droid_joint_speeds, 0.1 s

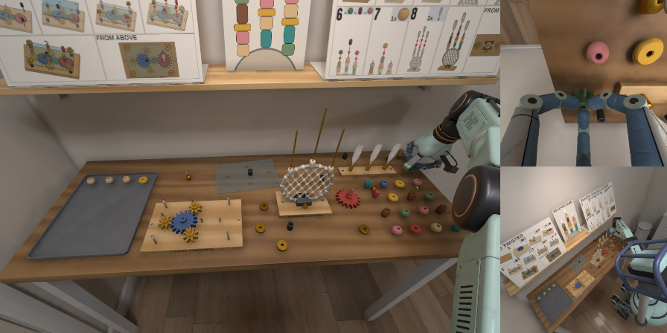R joints 35 47 38 17 71 -97, 631 -373 26, 27 0 -96, 48 87 13, 12, tips 0 -15 132, 12 7 132, -11 6 132. Torso joints 28. Base. Head -3 42. Camera 105 206 518, 74 -4 -67, -5 -100 0

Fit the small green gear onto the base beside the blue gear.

[0.02, -0.09, 0.17, 0.10, -0.15, -0.07, 1.00, 0.000, 0.000, 0.000, 0.000, 0.000, 0.000, 0.000, 0.000, 0.000, 0.000, 0.000, 0.000, 0.00, 0.00, 0.00]
